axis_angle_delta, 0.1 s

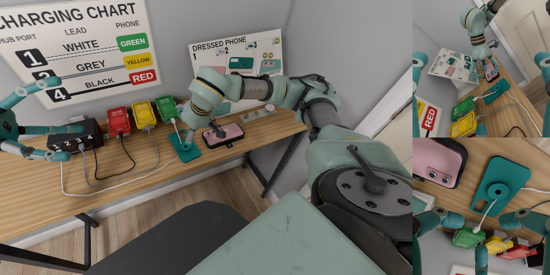R 474 -240 103, 43 1 -90, 21 97 11, 48, tips 0 -32 133, 27 16 132, -27 16 133. L 477 48 280, -23 -95 -19, -96 26 -13, 142, tips 0 82 147, 71 -41 147, -71 -41 147. Camera 91 -44 545, 55 -37 -75, -56 -83 0

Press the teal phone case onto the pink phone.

right position: -0.5 2.8 -4.2; rotation: 0.35 0.52 -0.78 9.6; thumb: 0.0 0.0 0.0; index: -0.1 -0.1 0.0; middle: 0.1 -0.1 0.0
left position: 0.0 0.0 0.0
